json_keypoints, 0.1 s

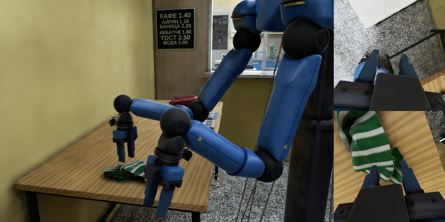R 603 -109 905, 0 0 -100, 64 77 0, 45. L 498 328 954, 25 7 -97, 56 -83 9, 44. Base. Camera 507 938 1359, -7 -97 -25, -100 8 -2
{"right": {"points": [603.0, -109.3, 1024.9, 581.9, -133.9, 904.9, 623.3, -84.0, 904.9]}, "left": {"points": [468.1, 320.1, 1070.3, 516.1, 301.9, 957.2, 480.4, 354.9, 951.7]}, "base": [0.0, 0.0, 0.000]}

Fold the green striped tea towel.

{"right": {"points": [603.3, -109.8, 1022.9, 584.3, -131.7, 902.9, 621.3, -87.2, 902.9]}, "left": {"points": [468.3, 320.1, 1070.2, 516.2, 301.9, 957.1, 480.5, 355.0, 951.6]}, "base": [-0.1, 0.2, 0.000]}
